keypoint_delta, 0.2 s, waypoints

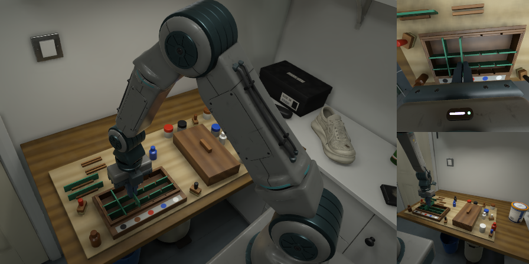R -131 716 546, 0 100 0, 80 0 60, 2. Base. Camera 787, 6 65 76, 100 -9 0

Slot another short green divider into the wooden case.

R500502500503499503496499497 B500500500
